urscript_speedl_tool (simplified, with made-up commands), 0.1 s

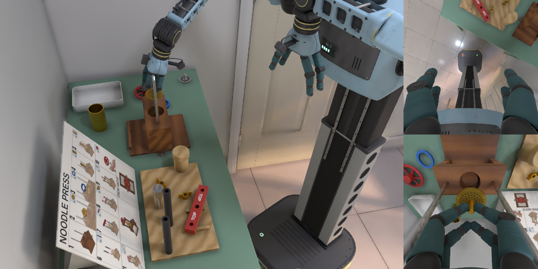R -173 849 1075, -33 94 -6, 19 0 -98, 6, tips 19 -10 131, 19 12 131, -19 6 128, -19 -6 128. L 246 611 828, 0 100 0, -60 0 80, 112, tips 19 66 131, 19 -66 131, -19 -66 131, -19 66 131. Base. Camera 1083, 1 71 71, 100 -1 0

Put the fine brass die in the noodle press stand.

right: speedl(in_tool([0.039, 0.002, 0.115, 0.00, 0.00, 0.00]), a=5)
right: rq_move(255)
right: set_thumb([0.000, 0.000, 0.000])
right: set_index([0.000, 0.000, 0.000])
right: set_middle([0.000, 0.000, 0.000])
right: set_ring([0.000, 0.000, 0.000])
left: speedl(in_tool([0.003, -0.001, 0.001, 0.00, 0.00, 0.00]), a=5)
left: rq_move(0)
left: set_thumb([0.000, 0.000, 0.000])
left: set_index([0.000, 0.000, 0.000])
left: set_middle([0.000, 0.000, 0.000])
left: set_ring([0.000, 0.000, 0.000])
set_base([0.000, 0.000, 0.00])
